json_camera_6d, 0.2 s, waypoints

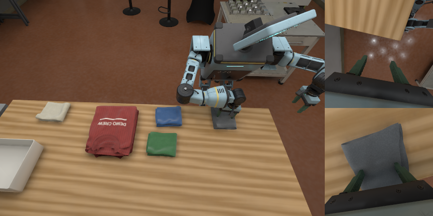R 425 53 1138, -6 58 81, -99 -12 1, 86. L 817 -11 1018, 0 60 80, 6 -80 60, 66. Base. Camera 981, -1 -59 -81
{"right": {"position": [0.425, 0.053, 1.138], "rotation": [-0.104, 0.803, -0.586, -0.993, -0.122, 0.010], "gripper": 0.086}, "left": {"position": [0.817, -0.011, 1.018], "rotation": [-0.998, -0.048, 0.036, 0.060, -0.799, 0.598], "gripper": 0.066}, "base": [0.000, 0.000, 0.000]}

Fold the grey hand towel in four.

{"right": {"position": [0.426, 0.037, 1.151], "rotation": [-0.092, 0.807, -0.584, -0.994, -0.114, -0.001], "gripper": 0.086}, "left": {"position": [0.817, -0.011, 1.018], "rotation": [-0.998, -0.048, 0.036, 0.060, -0.799, 0.598], "gripper": 0.066}, "base": [0.000, 0.000, 0.000]}
